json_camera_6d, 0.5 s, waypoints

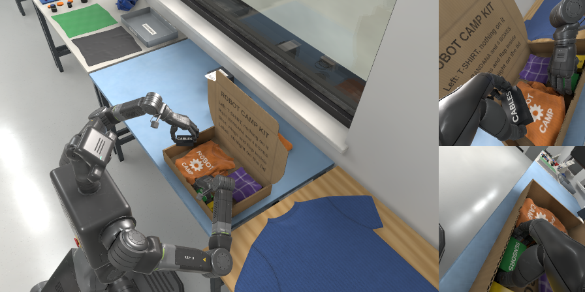R -74 218 1654, -9 66 75, -59 -64 49, 68, tips 15 5 124, 21 88 126, 4 88 125, -12 88 122, -28 84 109. L -151 -28 1622, 8 71 70, -100 5 6, 70, tips 15 -7 125, 21 -91 126, 5 -92 125, -12 -88 122, -27 -89 109. Base. Camera 1385, 1 -68 -74
{"right": {"position": [-0.074, 0.218, 1.654], "rotation": [-0.799, 0.405, -0.444, -0.595, -0.638, 0.489], "gripper": 0.068, "thumb": [0.015, 0.005, 0.124], "index": [0.021, 0.088, 0.126], "middle": [0.004, 0.088, 0.125], "ring": [-0.012, 0.088, 0.122], "little": [-0.028, 0.084, 0.109]}, "left": {"position": [-0.151, -0.028, 1.622], "rotation": [-0.004, 0.706, -0.708, -0.997, 0.051, 0.057], "gripper": 0.070, "thumb": [0.015, -0.007, 0.125], "index": [0.021, -0.091, 0.126], "middle": [0.005, -0.092, 0.125], "ring": [-0.012, -0.088, 0.122], "little": [-0.027, -0.089, 0.109]}, "base": [0.000, 0.000, 0.000]}

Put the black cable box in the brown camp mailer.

{"right": {"position": [-0.074, 0.218, 1.653], "rotation": [-0.800, 0.405, -0.444, -0.595, -0.638, 0.489], "gripper": 0.074, "thumb": [0.015, 0.002, 0.124], "index": [0.021, 0.090, 0.126], "middle": [0.004, 0.092, 0.125], "ring": [-0.012, 0.091, 0.122], "little": [-0.027, 0.089, 0.109]}, "left": {"position": [-0.151, -0.028, 1.622], "rotation": [-0.005, 0.706, -0.708, -0.997, 0.051, 0.057], "gripper": 0.055, "thumb": [0.016, -0.022, 0.124], "index": [0.021, -0.081, 0.126], "middle": [0.005, -0.087, 0.125], "ring": [-0.012, -0.088, 0.122], "little": [-0.028, -0.090, 0.108]}, "base": [0.000, 0.000, 0.000]}
